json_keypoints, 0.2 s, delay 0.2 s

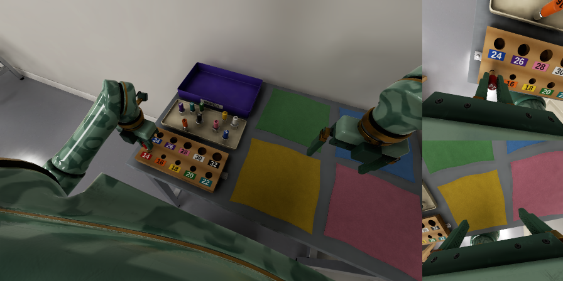R 412 -181 182, 0 0 -100, -1 -100 0, 110. L 308 336 70, 0 0 -100, 0 -100 0, 17. Base. Camera 122 27 578, 48 20 -86, 39 -92 0
{"right": {"points": [411.6, -180.8, 301.8, 412.1, -116.3, 181.6, 411.1, -246.3, 182.0]}, "left": {"points": [308.3, 335.5, 190.3, 307.8, 317.0, 70.2, 307.7, 354.4, 70.3]}, "base": [0.0, 0.0, 0.000]}

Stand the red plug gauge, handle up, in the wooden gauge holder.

{"right": {"points": [411.6, -180.9, 301.7, 412.1, -116.4, 181.5, 411.1, -246.4, 182.0]}, "left": {"points": [307.5, 335.7, 185.5, 307.0, 318.6, 65.4, 306.9, 353.4, 65.5]}, "base": [-0.1, 0.1, 0.000]}
